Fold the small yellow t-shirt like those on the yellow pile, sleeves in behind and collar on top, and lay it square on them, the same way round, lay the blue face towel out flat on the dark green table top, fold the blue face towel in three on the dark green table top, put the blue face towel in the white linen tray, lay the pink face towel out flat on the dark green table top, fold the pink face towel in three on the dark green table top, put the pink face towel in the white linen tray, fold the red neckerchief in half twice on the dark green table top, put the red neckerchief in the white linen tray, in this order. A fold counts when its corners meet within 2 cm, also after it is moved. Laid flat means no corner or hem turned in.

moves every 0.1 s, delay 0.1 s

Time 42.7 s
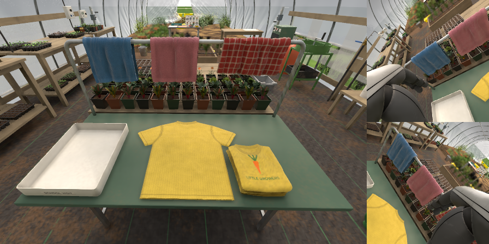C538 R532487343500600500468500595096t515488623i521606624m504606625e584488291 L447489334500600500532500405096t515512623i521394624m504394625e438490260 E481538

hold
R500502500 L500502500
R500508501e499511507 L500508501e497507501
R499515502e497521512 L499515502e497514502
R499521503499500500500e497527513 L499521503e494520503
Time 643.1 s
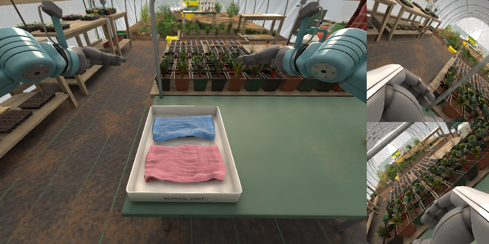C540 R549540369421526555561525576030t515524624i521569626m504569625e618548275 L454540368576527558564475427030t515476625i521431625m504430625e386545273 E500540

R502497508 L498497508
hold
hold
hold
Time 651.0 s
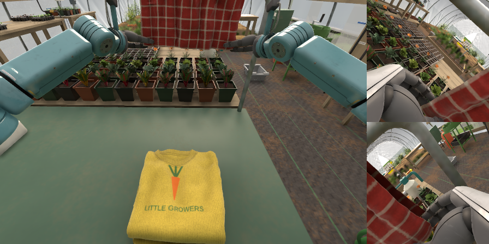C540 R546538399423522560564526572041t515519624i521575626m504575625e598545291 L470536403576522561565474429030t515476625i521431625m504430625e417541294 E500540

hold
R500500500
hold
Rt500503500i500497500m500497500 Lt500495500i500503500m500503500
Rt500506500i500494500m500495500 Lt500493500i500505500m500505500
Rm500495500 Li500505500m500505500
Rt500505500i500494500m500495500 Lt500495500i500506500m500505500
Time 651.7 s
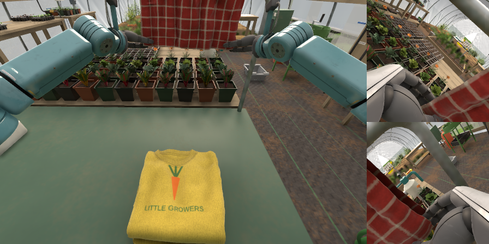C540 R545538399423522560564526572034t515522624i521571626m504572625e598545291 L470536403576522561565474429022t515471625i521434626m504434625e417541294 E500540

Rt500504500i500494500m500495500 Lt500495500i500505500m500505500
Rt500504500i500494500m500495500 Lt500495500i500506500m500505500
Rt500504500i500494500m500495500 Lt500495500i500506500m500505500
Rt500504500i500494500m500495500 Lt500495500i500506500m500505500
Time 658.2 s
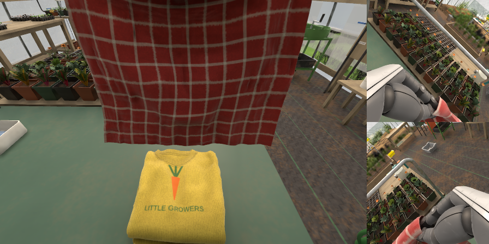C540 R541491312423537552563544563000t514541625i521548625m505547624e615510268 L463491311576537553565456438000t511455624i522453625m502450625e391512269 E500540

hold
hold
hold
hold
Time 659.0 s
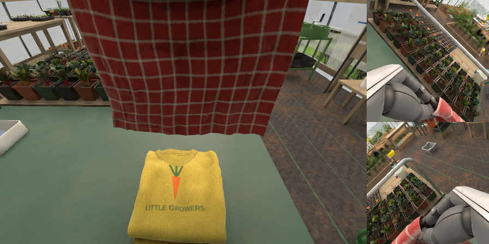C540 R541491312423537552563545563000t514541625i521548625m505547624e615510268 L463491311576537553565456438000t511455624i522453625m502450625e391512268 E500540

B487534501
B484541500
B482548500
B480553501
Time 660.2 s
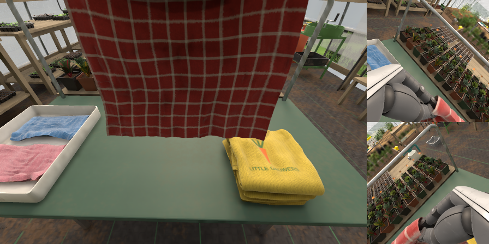C540 R541491312423537552563544563000t514541625i521548625m505547624e615510268 L463491311576537553565456438000t511455624i522453625m502450625e391512269 E500540

B483546501
B485539501
B488531500
B491523500
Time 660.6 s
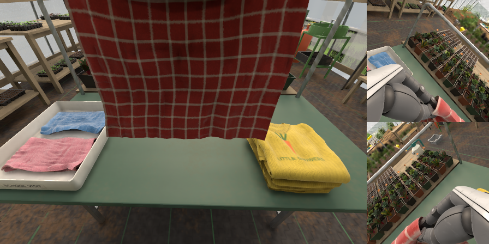C540 R541491312423537552563544563000t514541625i521548625m505547624e615510268 L463491311576537553565456438000t511455624i522453625m502450625e392512269 E500540

B494515500
B498507500
R501500500
hold
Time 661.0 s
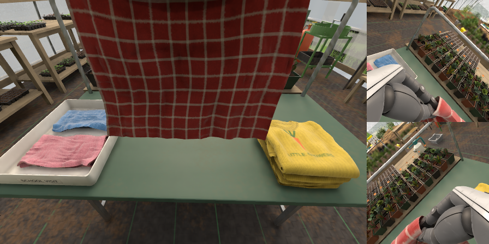C540 R541491312423537552564544563000t514541625i521548625m505547624e615510268 L463491311576537553565456438000t511455624i522453625m502450625e392512269 E500540

hold
L499500499
hold
hold
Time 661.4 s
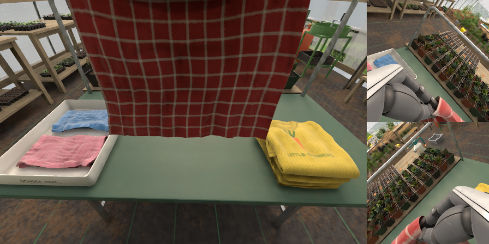C540 R541491311423537552563544563000t514541625i521548625m505547624e615510268 L463491311576537553565456438000t511455624i522453625m502450625e391512269 E500540

hold
hold
hold
hold
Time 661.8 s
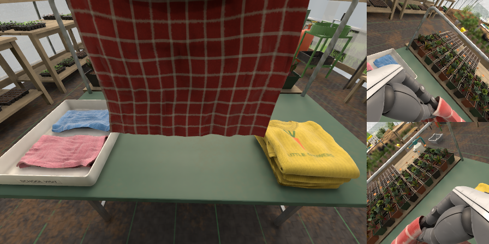C540 R541491311423537552563544563000t514541625i521548625m505547624e615510268 L463491311576537553565456438000t511455624i522453625m502450625e391512269 E500540

hold
hold
hold
hold
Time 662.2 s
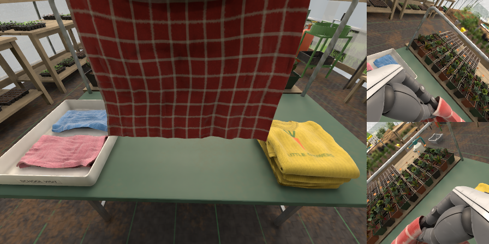C540 R541491311423537552563544563000t514541625i521548625m505547624e615510268 L463491311576537553565456438000t511455624i522453625m502450625e391512269 E500540

hold
hold
hold
hold
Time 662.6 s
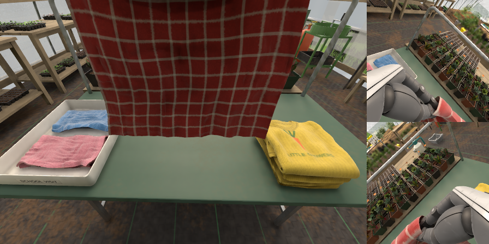C540 R541491311423537552563544563000t514541625i521548625m505547624e615510268 L463491311576537553565456438000t511455624i522453625m502450625e391512269 E500540

hold
hold
hold
hold
hold
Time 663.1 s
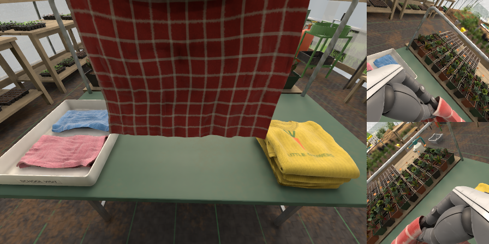C540 R541491311423537552563544563000t514541625i521548625m505547624e615510268 L463491311576537553565456438000t511455624i522453625m502450625e391512269 E500540

hold
hold
hold
R500507498498500500500 L500506499498500500500e496499495
R500514497496500500500 L500514497496500500500e492500491
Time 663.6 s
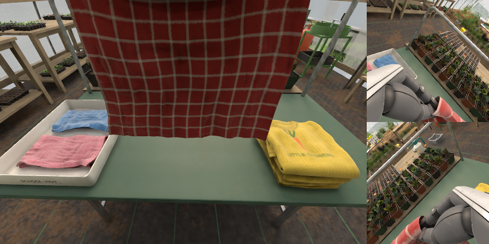C540 R541491311423537552563545563000t514541625i521548625m505547624e615510268 L463491311576537553565456438000t511455624i522453625m502450625e391512269 E500540

R500522496493501499500 L499521496493500500500e493504494
R500527495492501499500e505505496 L499527495491500501500e494507498
R500530495491501499500e508503492 L499530496490500501500
R500530495490501499500e508504494 L499529496490500500500
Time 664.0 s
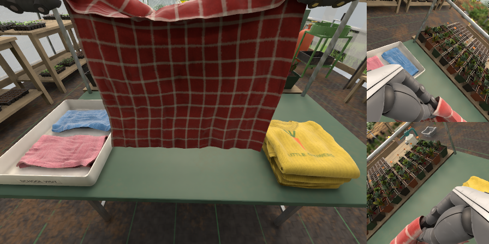C540 R541501309424542549565550558000t514541625i521548625m505547624e617512267 L463501309576543549565450443000t511455624i522453625m502450625e388513266 E500540

R500530496490501499500e504507500 L499529497491499500500
R500530498491501499500 L499530498491499501500
R500531499491501499500 L500531499491500502500
R500530499492501499500 L500531499491499501500
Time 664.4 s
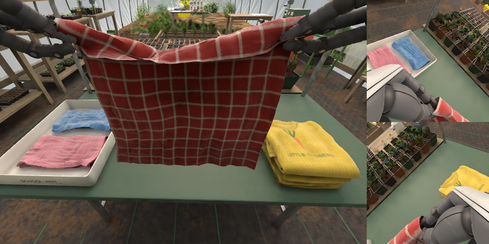C540 R541515308425550543566557549000t514541625i521548625m505546624e619515267 L463515308575550544566443451000t511455624i522453625m502451625e386517266 E500540

R500530499492500499500 L500530499492499501500
R501531500491500498500 L500530499492499502500
R501531501492501498500 L500530501492499502500
R500529504493501499500 L499530504492499501500
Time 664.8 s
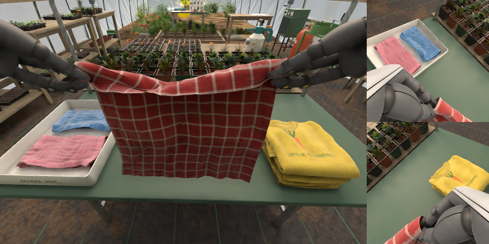C540 R541528307426556537568561542000t514541625i521548625m505546623e620520268 L463528307573556538568439459000t511455624i522453625m502451625e385522267 E500540

R500527510494501499500 L499527511494500501500
R500525517495501499500 L500525517495500501500
R500522522496501499500 L500522522496499501500
R500521523496500499500 L500521523496499501500
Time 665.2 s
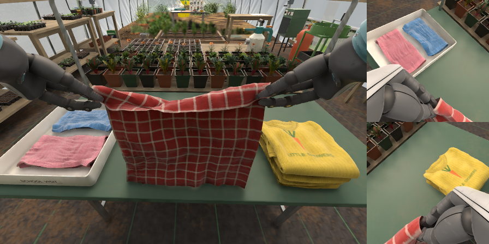C540 R541540312428560534569563535000t514541625i521548625m505546623e621525270 L462540312573560534569437465000t511455624i522453625m502451625e384527268 E500540

R500521523497500499500e497508506 L500520523497499501500
R500520524497501499500e496506507 L500520524497499502500e504507507
R501519525497501498500 L500519524497499502500
R500518525497501498500 L499519525497499501500
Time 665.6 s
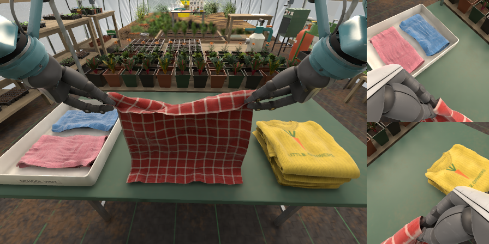C540 R541549323429563531570564532000t514541625i521548625m505546623e619529273 L462548322571563531571437469000t511455624i522453625m502451625e386531272 E500540

R500518525498501499500 L499519526498499501500
R500517526498501499500 L500518526498500501500
R501518526498501499500 L500516526498500501500
R500516526498501499500 L500516526498499501500
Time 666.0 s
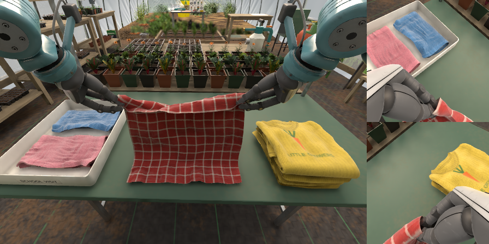C540 R541556334430566529572564528000t514541625i521548625m505545623e615532277 L462556333570565529572436471000t511455624i522453625m502451625e389535276 E500540

R500516526 L500516526498499501500
R499515527499500499500 L500515527498499501500
R500515527498501499500 L500515528499499502500
R500514528498501498500 L500515527499499502500
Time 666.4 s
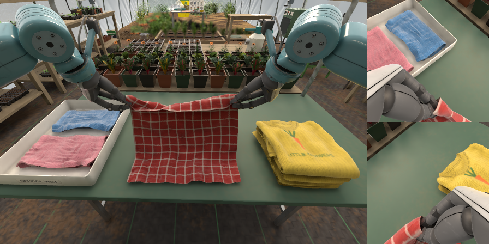C540 R541563345431567527573563527000t514541625i521548625m505545623e611536282 L462563345568567528573437474000t511455624i522453625m502451625e394537281 E500540

R500514528 L500513528498499501500
R499512528499500499500 L500512529
R500511529499501499500 L500511529499500501500
R500511529 L500511529
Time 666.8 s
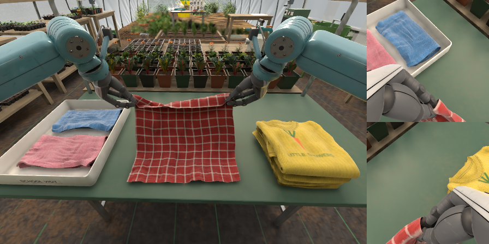C540 R541569357433569526574563524000t514541625i521548625m505545623e604538287 L462569357567569526574437476000t512455624i522453625m502451625e401540286 E500540

R500510529 L500510529500499501500
R500509529500501499500 L500509529499499501500
R500508528 L500507528
R500506526 L500506526
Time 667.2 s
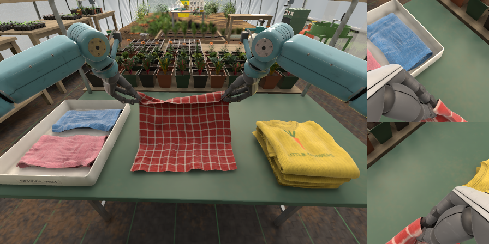C540 R541573370434570526575562523000t514541625i521548625m505545623e595539292 L462573370566570525575438477000t512455624i522453625m502451625e410541291 E500540

R500504521500500500500 L500504520500499501500
R500502514 L500502514
R500501507500500499500 L500501507
hold
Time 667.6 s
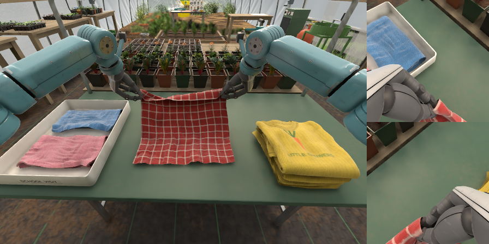C540 R541575378434571525575562523000t514541625i521548625m505545623e587539295 L462575378566571525575438478000t512455624i522453625m502451625e418540295 E500540

L500500500
hold
hold
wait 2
R500500494498501500500 L500500494498500500500
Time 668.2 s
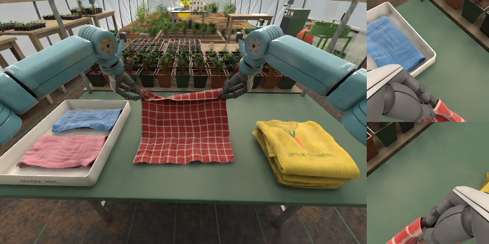C540 R541575378434571525575561523000t514541625i521548625m505545623e586539295 L462575378566571526576438478000t512455624i522453625m502451625e419540295 E500540

R500501487496501500500 L500501487496500500500
R500503480494500500500 L500503480494500500500
R500505476493500501500e514500495 L500505475493500500500e486500494
R500507474493500500500e515500494 L500507474493500500500e485500494
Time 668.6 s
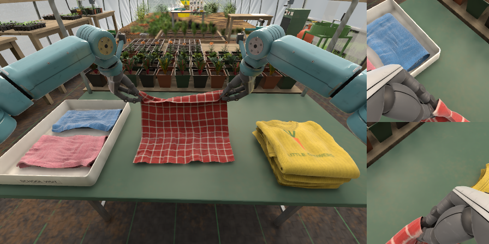C540 R541576373435572522576562519000t514541625i521548625m505545623e589540294 L462576373565572522576438481000t512455624i522453625m502451625e416541294 E500540

R500508474494500500500 L500508474494500500500
R499510475494500500500 L500510475494500501500
R499511476494500499500 L500511476494500501500
R500513476494500499500 L500513476494500501500
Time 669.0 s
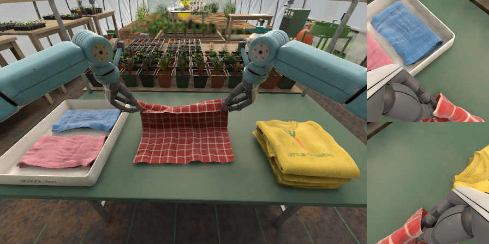C540 R541579362434574516576564513000t514541625i521548625m505545623e595541292 L462579361565574516576436486000t512455624i522453625m502451625e410542291 E500540

R500514476495500499500 L500514477494500500500
R500515477495500500500 L500515477495500500500t507469484
R500516478495500500500 L500516478495500500500
R500517479495500500500 L500517479496500500500
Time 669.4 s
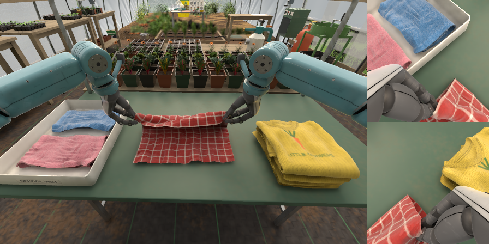C540 R541585351435576511576564508000t514541625i521548625m505545623e600544289 L462585351564576511576436491000t512455624i522453625m502451625e405545288 E500540

R500518480496500500500 L500518479496500500500
R500519480496499500500e509506494 L500519480496500500500
R500519481496499500500 L500520481496501500500
R500518483497500500500 L500519483496500500500
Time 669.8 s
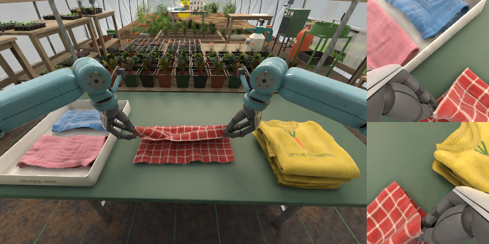C540 R541593342435576506576564505000t514541625i521548625m505545623e604547287 L462593342564576507576436495000t512455624i522453625m502451625e401549286 E500540

R500518484497500500500 L500517485497500500500e494504495
R500514488 L500514488498500500500
R500510492499500500500 L500510492
L500506496
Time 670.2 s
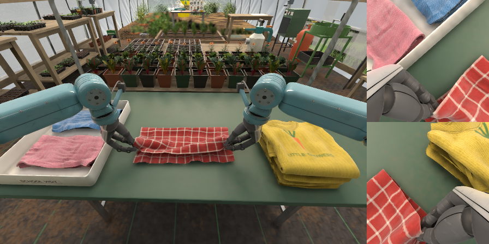C540 R541600335435576503576565503000t514541625i521548625m505545623e606551285 L462600335565576504576436497000t512454624i522453625m502451625e398552283 E500540

L499502499499500500500
R500500500
hold
hold
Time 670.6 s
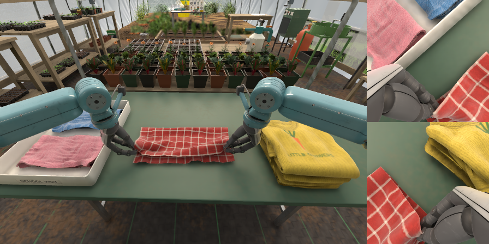C540 R541602334435576503576565502000t514541625i521548625m505545623e607551284 L462602334565576503576435498000t512454624i522453625m502451625e398553283 E500540

hold
R502499499 L502498500
R504498498 L504497498
R506498496499500500500 L506498495
R507500493 L506500493500501501500
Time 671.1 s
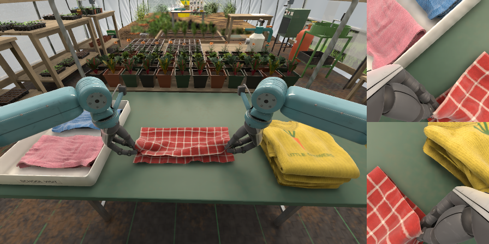C540 R542601334435576503576564502000t514541625i521548625m505545623e608551284 L463601333565576503576435498000t512454624i522453625m502451625e398553283 E500540

R506504492 L505504493
R504507493 L504507493
R501509495 L502509494
R500509496 L501509496
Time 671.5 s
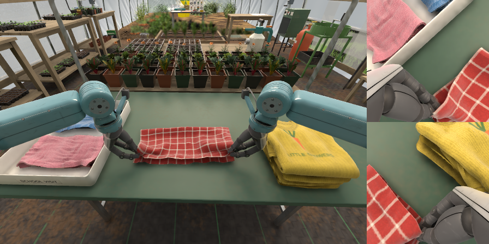C540 R544603331435576503576565502000t514541625i521548625m505545623e610552282 L465603331564577503577436497000t512454624i522453625m502451625e398553283 E500540

R501508497 L500507498
R501505498 L500505499
R500503499 L500503499
hold
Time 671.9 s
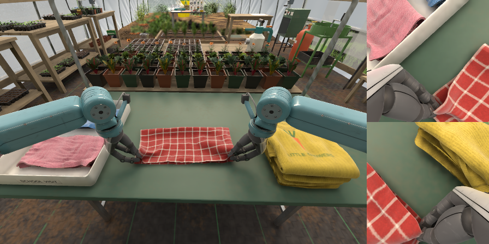C540 R545606330435576502576565502000t514541625i521548625m505545623e611553281 L465606330564577503577436497000t512454624i522453625m502451625e398555282 E500540

hold
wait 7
R500500501500499499500
R500500502t504528486i497482491m500496498 L498500502499499500500t507474487i497516491m503508495
R500500503t502512494i499496497m500506500 L496500503499499499500t505491495i499501498m502499498
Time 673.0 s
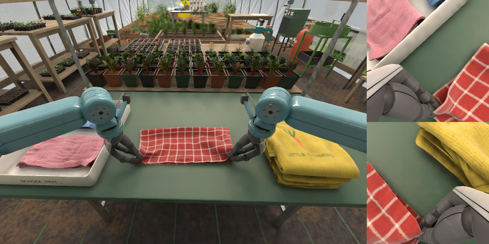C540 R544606330436577502577564502000t514541625i521548625m505545623e611553281 L465606330564577503577436498000t512454624i522453625m502451625e398555282 E500540

R500500502501500500500t501493499i500511500m499515503 L497500503t503511500i500488501m502488501
R500499501t501487500i501515501m499519504 L498500501t504516501i501484501m501487501
R501500501t501486500i499516500m499517502 L499500500t505518501i499482501m501489500
R502500501t500491501i499509500m500508500 L498500500i499490500m500494500
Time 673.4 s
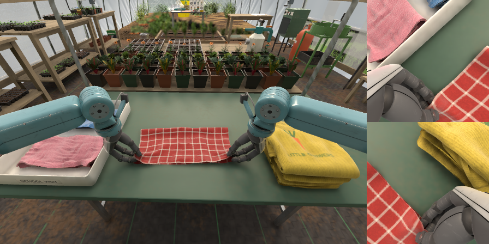C540 R544606330436577502577564503011t515534624i522560625m504561626e610553281 L464606331565576503576435499010t515465624i522440625m504438626e397555282 E500540

R503500500t500497501i499503500m500502500 L497500500t500504500i499497500m500499500
R505500500i500499500m500499500 L495500500t499500500i500501500
R507500500500500499500t500501500 L493500500500500501500i500502500
R507499500500500498500 L493499500500500502500t500499500
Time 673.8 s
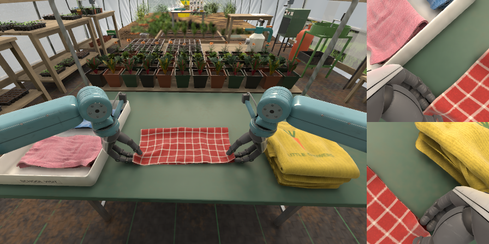C540 R546606331436577503577564503022t515528625i521565625m504565626e611553281 L462606331564576503576436499022t515472624i521435625m504436625e397555282 E500540

R507497500500500497500 L493497500500500504500
R506495500500500496500 L493496500500500505500
R505491500500500494500 L495492500500500506500
R503487500500500493500 L497486500500500506500
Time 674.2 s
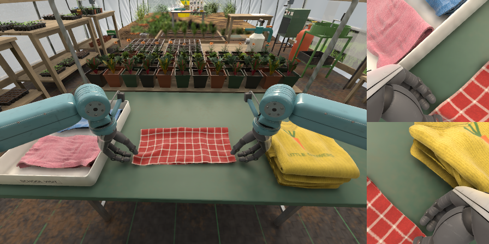C540 R549605331440580503580560503020t515529625i521564625m504565625e612552280 L459605330560580503580440499020t515471624i521436625m504436625e396554281 E500540

R500480500500500493500 L500480500500500507500
R498474500500501493500e491482509 L502474500500500507500
R495470500500500493500 L504470500500499507500
R494469500500500493500 L506469500500500507500e513475510
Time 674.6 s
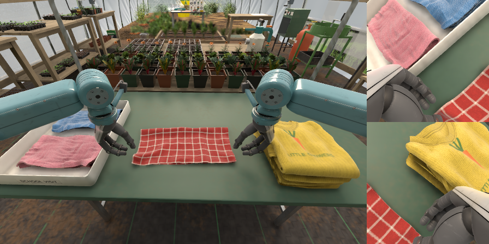C540 R549595331449586503586551502020t515529625i521564625m504565625e609547283 L459595330551586503586449499020t515471624i521436625m504436625e399549284 E500540

R494473500500500494500e487480508 L506473501500500506500e512471509
R495480500500500495500e490479506 L506479500500500505500e510474506
R496489500e494486503 L503489500e506485503
hold
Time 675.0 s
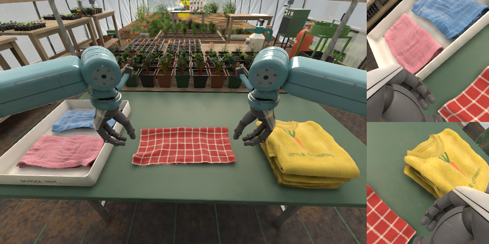C540 R547585331456590503590544503020t515529625i521564625m504565625e604538287 L461585330544590503590456499020t515471624i521436625m504436625e404539288 E500540

hold
hold
hold
hold
B504499500
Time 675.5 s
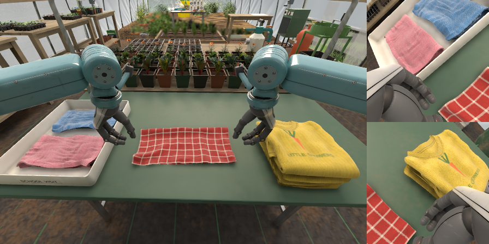C540 R547585331456590503590544503020t515529625i521564625m504565625e604537287 L461585331544590503590456499020t515471624i521436625m504436625e404537288 E500540

B516499500
B532499500
B545498500
B551497501
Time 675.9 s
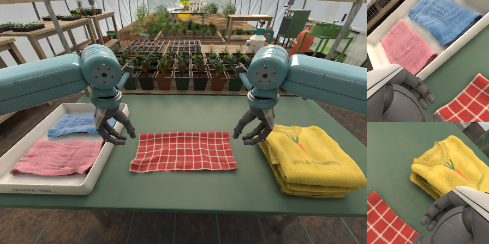C540 R547585331456590503590544503020t515529625i521564625m504565625e604537285 L461585331544590503590456499020t515471624i521436625m504436625e404538286 E500540

B550497501
R500499499 B542498500
B528499500
B512500500
